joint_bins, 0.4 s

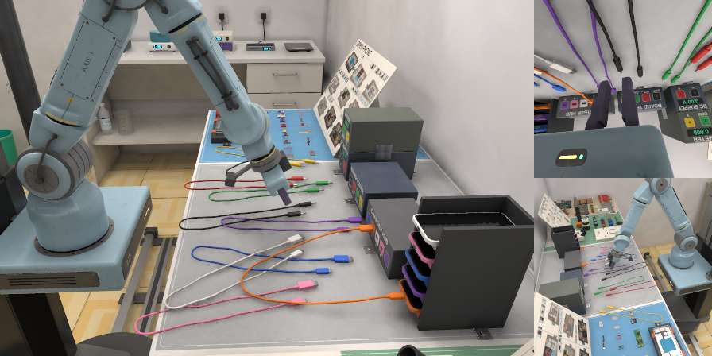R joints 4 25 6 127 7 3 -17, 532 17 58, 42 6 -91, -15 99 0, 18. Torso joints 489. Base. Camera 461 -761 532, 4 87 -48, 100 -4 0

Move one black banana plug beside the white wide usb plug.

122 143 123 123 134 116 135 63 128 128 128 128
